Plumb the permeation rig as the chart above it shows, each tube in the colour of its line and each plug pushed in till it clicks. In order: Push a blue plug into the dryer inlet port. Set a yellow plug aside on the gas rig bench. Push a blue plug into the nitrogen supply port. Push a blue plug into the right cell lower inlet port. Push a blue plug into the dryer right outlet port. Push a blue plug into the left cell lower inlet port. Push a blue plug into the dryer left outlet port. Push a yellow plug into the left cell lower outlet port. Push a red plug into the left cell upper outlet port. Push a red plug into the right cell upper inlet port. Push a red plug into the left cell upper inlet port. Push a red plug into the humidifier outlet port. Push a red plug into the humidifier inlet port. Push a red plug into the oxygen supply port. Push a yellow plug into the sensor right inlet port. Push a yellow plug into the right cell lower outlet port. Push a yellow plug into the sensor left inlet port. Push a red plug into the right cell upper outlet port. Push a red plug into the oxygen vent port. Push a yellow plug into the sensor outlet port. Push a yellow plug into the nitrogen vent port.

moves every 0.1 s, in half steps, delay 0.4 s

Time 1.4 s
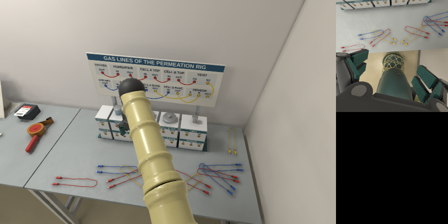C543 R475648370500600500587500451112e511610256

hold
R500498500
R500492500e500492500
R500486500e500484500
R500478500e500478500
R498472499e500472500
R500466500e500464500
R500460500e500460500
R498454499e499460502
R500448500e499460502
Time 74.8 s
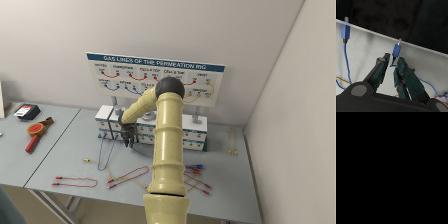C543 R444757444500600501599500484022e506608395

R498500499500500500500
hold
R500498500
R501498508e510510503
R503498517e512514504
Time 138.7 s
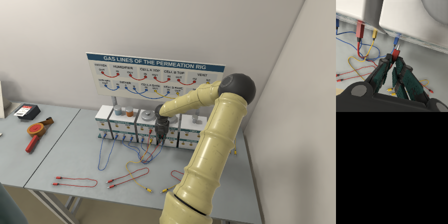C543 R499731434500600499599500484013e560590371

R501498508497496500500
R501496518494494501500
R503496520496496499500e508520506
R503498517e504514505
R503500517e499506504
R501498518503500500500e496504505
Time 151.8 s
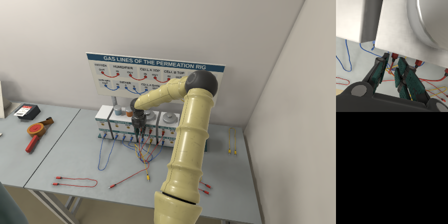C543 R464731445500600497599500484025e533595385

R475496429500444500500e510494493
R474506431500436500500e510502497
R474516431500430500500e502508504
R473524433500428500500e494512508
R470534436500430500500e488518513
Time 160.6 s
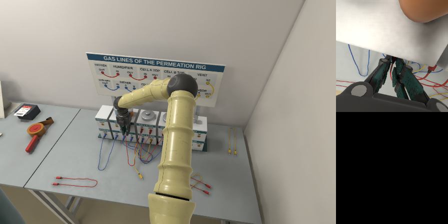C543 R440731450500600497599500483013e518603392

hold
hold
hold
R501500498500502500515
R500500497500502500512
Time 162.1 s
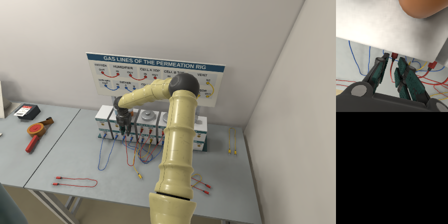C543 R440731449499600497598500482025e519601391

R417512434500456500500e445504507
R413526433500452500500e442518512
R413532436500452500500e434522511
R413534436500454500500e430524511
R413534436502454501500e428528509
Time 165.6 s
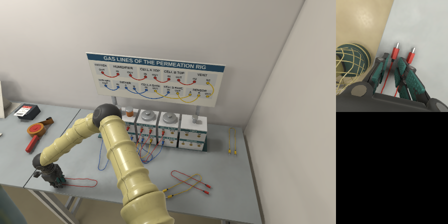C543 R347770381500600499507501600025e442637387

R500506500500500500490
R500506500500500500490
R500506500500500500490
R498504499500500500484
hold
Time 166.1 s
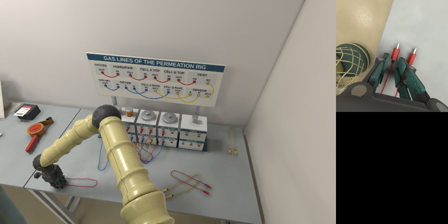C543 R347771381500600500506500600025e441638386

hold
hold
R500504500
hold
hold
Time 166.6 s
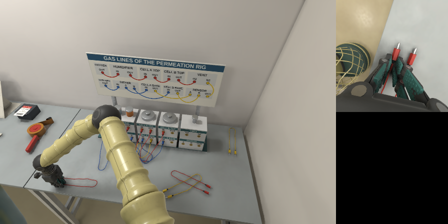C543 R347771380501600500506500600013e441638386

R500494500
R502482501500502500500
R511464508500508500500
R527452517500516500500e533460512
R546448532499528502500e553454519
R563450546499540502500e562450521
R577454557500548500500e572450521
R584458562498552499500e576452519
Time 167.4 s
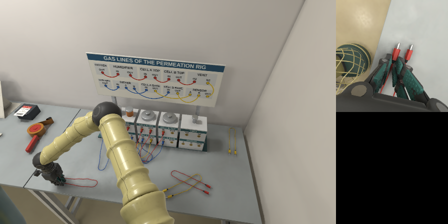C543 R348767381501600500509500600013e443634387

R585460563498554499500e575454516
R584462564498556499500e575458513
R583462566498556499500e573460509
R580462566498554499500e571462505
R579462568500554500500e568464503
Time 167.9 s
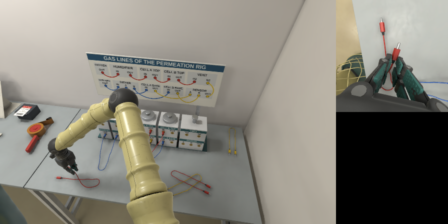C543 R368753396499600500550500587013e460620392

R579462568501554498500e566466501
R579460568500554497500e566468499
R578462570498554499500e562470496
R575464570500554500500e558474495
R574464572500554500500e554476495
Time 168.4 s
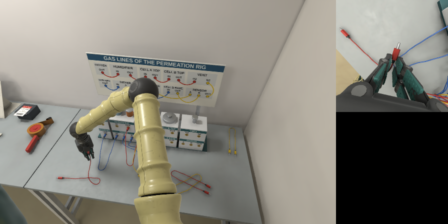C543 R391743414499600500587501549013e481609394

R567470571500546500500e545486496
R555478568501534498500e533498499
R538490560501524498500
R522498548500514500500
R509502532
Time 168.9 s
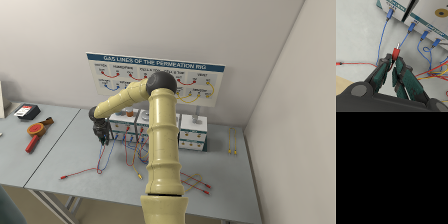C543 R412733433499600500600501500013e498601393

R501502518
R500502507
hold
hold
hold
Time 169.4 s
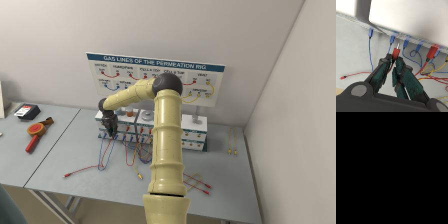C543 R420731446500600499599500484013e504603393

hold
hold
R498500506
R499500512498502499500
R501500516
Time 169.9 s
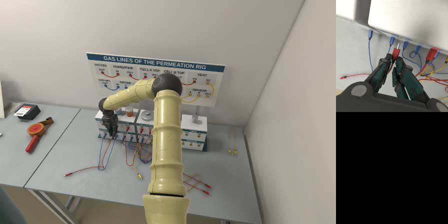C543 R420731447500600500599500485013e503604393

R501500516
R503498517
R504498518502500501500
R503500522
R503500522503500500500
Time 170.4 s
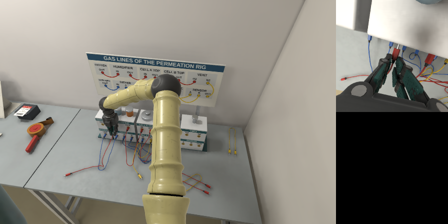C543 R420731450500600499599500484013e502605394

hold
hold
R501500506e506500499
R500498500
R501498498500500500500
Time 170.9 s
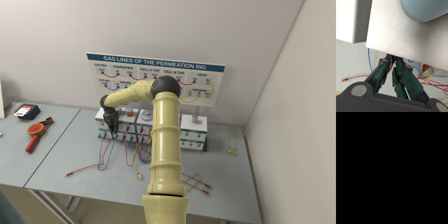C543 R421731453500600498599500484013e502607394

R501498498500500500500
hold
hold
R501498498500500500514
R501498498500500500512
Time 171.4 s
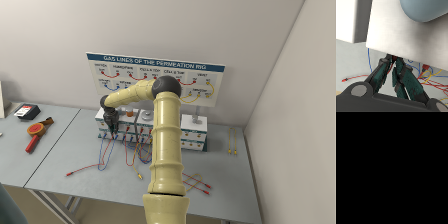C543 R421731453500600499599500484013e503607394

hold
R498500499
R496498495
R497492488
R495482476500498500500
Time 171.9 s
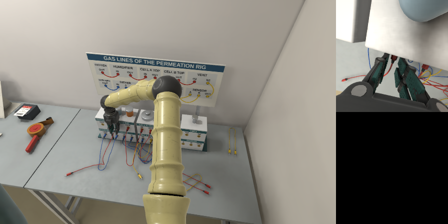C543 R421731453500600499599500484026e503607394

R490474460500492500500
R477474443500480500500e502472491
R463480428501464498500e496478492
R454492421501450498500
R445500420500438500500
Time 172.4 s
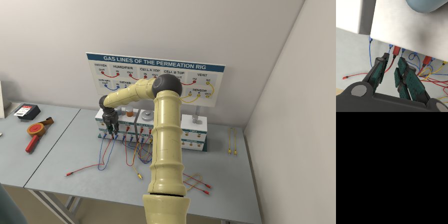C543 R420729449500600499599500486025e503605394

R443512423500432500500e472508504
R441520429500430500500e467522508
R439528441498430499500e461530509
R440536451500428500500e457538511
R439544458500428500500e454544511
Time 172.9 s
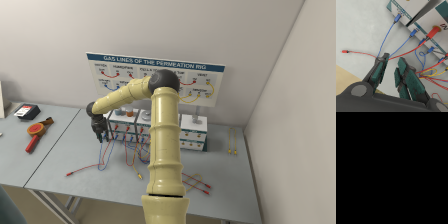C543 R408726429500600500595500530025e500599392

R438546462500430500500e450548510
R436548465500430500500e450548508
R435548467500430503500e448552506
R433546466500430503500e448552504
R433546466502430501500e443552500
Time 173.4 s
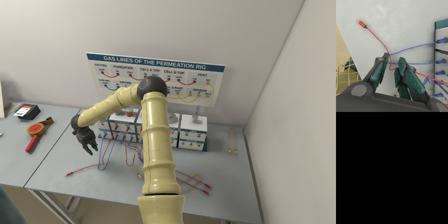C543 R393734416501600500561500579025e489607394

R434546469502432501500e440554498
R432546467500434500500e442552495
R440542473502444501500e448550494
R454538478502456501500
R472530487500472503500
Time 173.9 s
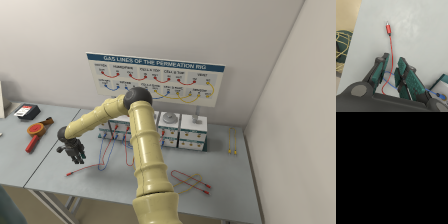C543 R373749406500600500492500600025e474621396

R486518495500488503500
R496510499500496500500
R498504499
hold
hold
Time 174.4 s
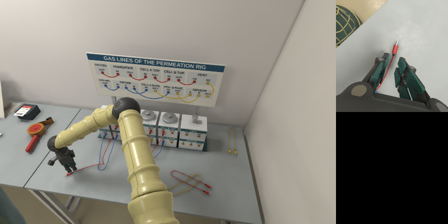C543 R361759400500600500452500588025e461634394

hold
hold
R500508500
R500518500
R498532499
R498540499e493532500
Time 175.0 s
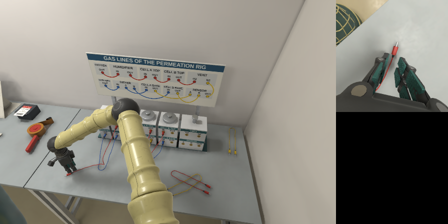C543 R360760400500600500451500587025e460635394

R498540499
R500532500
R500520500
R501512498
R500506500
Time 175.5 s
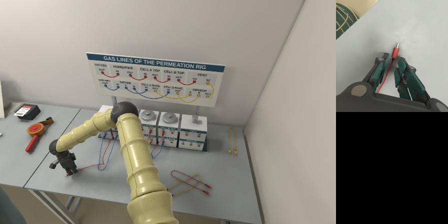C543 R360767400500600500451501587025e459639394

R500506500500500500490
R500504500500500500490
R500504500502500501490
R500504500502500501484
hold
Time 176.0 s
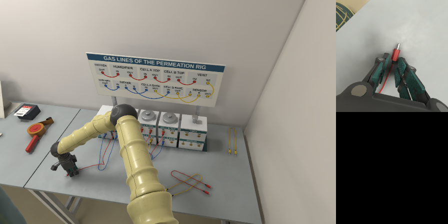C543 R360771400500600500451500587025e457642393

hold
hold
hold
R500494500
R502482501
R505464504500508500500e516480505
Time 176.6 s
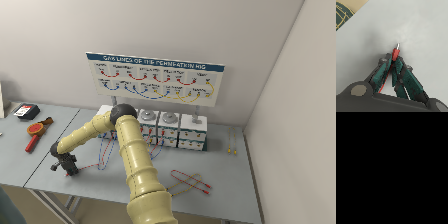C543 R360771400500600500451500587013e457642393

R512450507499518502500
R524442515497532500500
R530442520498544499500
R537446527498558499500e538452506
R540452530498566499500e541456505
R542456534500568500500e538456503
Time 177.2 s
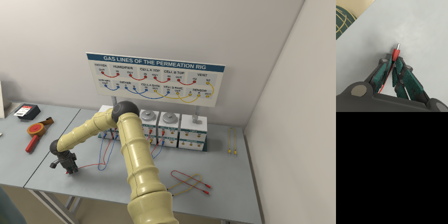C543 R361764401499600501457499590013e461637394

R541456532500568500500e534456500
R537456530498570499500e531456498
R535456530498570499500e530458497
R532456534500570500500e528458496
R531456535500568500500e526458495
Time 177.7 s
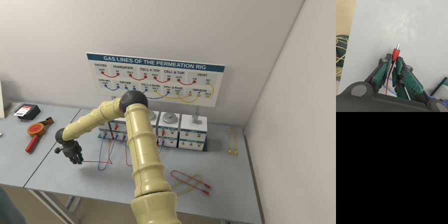C543 R370751408500600500504500600013e471624395

R531454535498568499500e523458492
R532456538498570499500e519460491
R530458544500568500500e520466493
R528460553500568500500e518472493
R530472564498566499500e512486497
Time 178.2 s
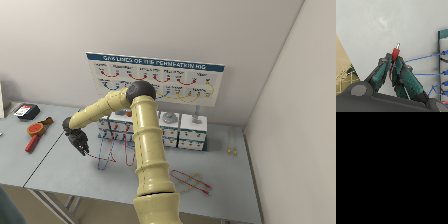C543 R381738418500600501570500571013e479612394

R527482575500560500500
R525498578500548500500
R519510571500534500500
R515518558502520501500
R508520543503508500500e498530509
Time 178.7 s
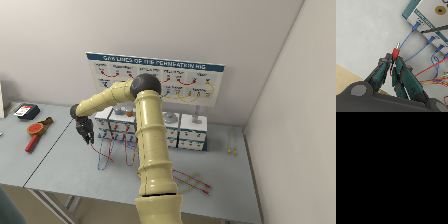C543 R389728429500600500598500520013e484604393

R504516525e497526508
R502512514e498514503
Re499506502
R499500502500500500500
hold
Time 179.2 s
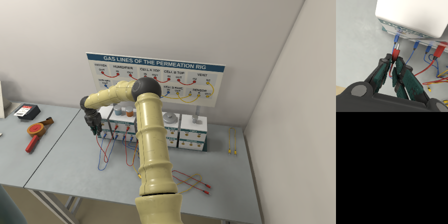C543 R395730449500600500599500485013e483610394

hold
hold
R500500507499502502500
R499498514
R503498517
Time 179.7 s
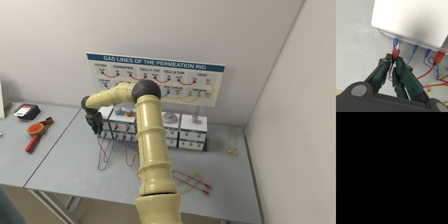C543 R395731451500600500599500485013e483612395

R503498517
R500498517
R503500520
R503500522503500500500
R503500522
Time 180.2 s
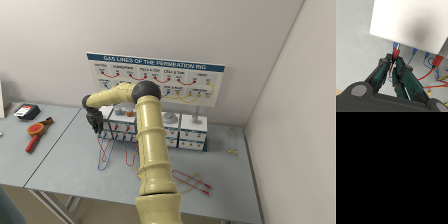C543 R395731453500600499599500484013e483613395

hold
hold
R501498506
R500498500500500500500
R500498497
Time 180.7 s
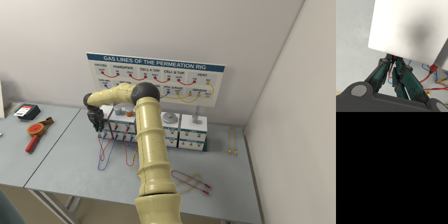C543 R396731457500600499599500484013e482616396

hold
hold
R501498498500502500514
R498498499500500500512
hold
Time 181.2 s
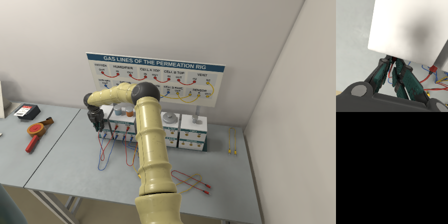C543 R396731457500600499599500484013e482615396

hold
R499496494
R499490487
R503482475
R511476461500494500500e526466495
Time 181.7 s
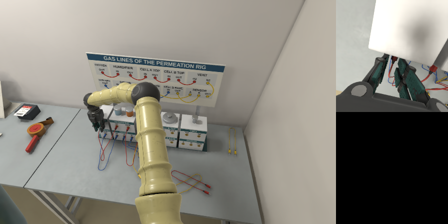C543 R396731457499600499599500484026e482615396

R529474447500486500500e545458493
R553480435501476498500e566452491
R575488429501466498500e583454489
R595496426500458500500e598460488
R605504425500452500500e605468485
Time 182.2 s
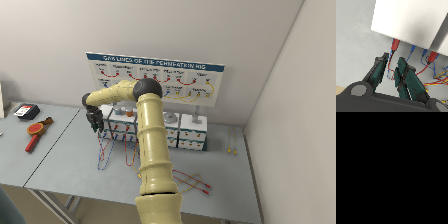C543 R397727450500600499599500488025e485610395

R606506427500450500500e606476484
R606512427498452499500e605486483
R608518428498452499500e604490480
R608524431500452500500e601498478
R605528431500454500500e598504475
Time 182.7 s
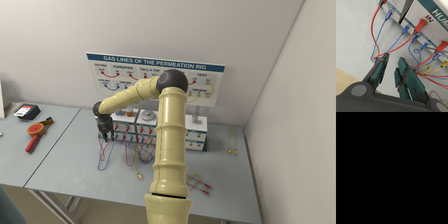C543 R421726430499600501597500525025e508598391

R603532434501454498500e593510474
R603534434501452498500e593512472
R599534434500454500500e591514468
R599534434500454500500e592516463
R600534435500454497500e587522462
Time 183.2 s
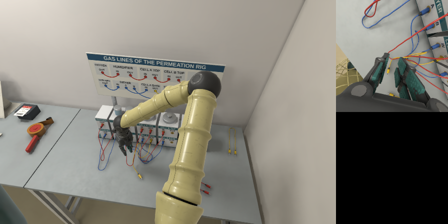C543 R449731411498600501577500564025e536596385

R596534437500454500500
R595536438500454500500
R595534438501454498500e582520449
R596532437501454498500e585524441
R593532437500454500500e581522438
